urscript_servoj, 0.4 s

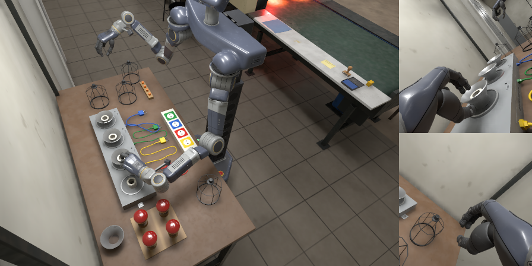R joints 78 38 -32 107 60 -87 -25, 452 -428 278, 34 5 -94, 93 14 34, 20, tips 15 29 124, 24 65 126, 7 64 125, -10 40 66, -21 39 59. L joints 47 35 -40 54 104 -79 -96, 556 197 102, 29 -62 -72, -31 66 -69, 32, tips 14 -23 125, 24 -70 125, 6 -70 126, -10 -40 66, -21 -39 59. Torso joints 628. Base. Camera 610 877 1117, -34 -52 -78, -88 48 6
servoj([1.3604, 0.6711, -0.5543, 1.8665, 1.0557, -1.5230, -0.4383]) # right
rq_move(201) # right
set_thumb([0.015, 0.029, 0.124]) # right
set_index([0.024, 0.065, 0.126]) # right
set_middle([0.007, 0.064, 0.125]) # right
set_ring([-0.010, 0.040, 0.066]) # right
set_little([-0.021, 0.039, 0.059]) # right
servoj([0.8178, 0.6145, -0.7009, 0.9394, 1.8133, -1.3801, -1.6750]) # left
rq_move(171) # left
set_thumb([0.014, -0.023, 0.125]) # left
set_index([0.024, -0.070, 0.125]) # left
set_middle([0.006, -0.070, 0.126]) # left
set_ring([-0.010, -0.040, 0.066]) # left
set_little([-0.021, -0.039, 0.059]) # left
set_torso([0.628])
set_base([0.000, 0.000, 0.0000])

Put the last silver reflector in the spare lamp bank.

servoj([1.3599, 0.6705, -0.5550, 1.8653, 1.0548, -1.5218, -0.4392]) # right
rq_move(200) # right
set_thumb([0.016, 0.029, 0.124]) # right
set_middle([0.006, 0.064, 0.125]) # right
set_ring([-0.010, 0.040, 0.065]) # right
set_little([-0.021, 0.039, 0.060]) # right
servoj([0.9840, 0.5480, -0.7059, 1.2237, 1.6866, -1.2481, -1.4203]) # left
set_ring([-0.010, -0.040, 0.065]) # left
set_little([-0.021, -0.039, 0.060]) # left
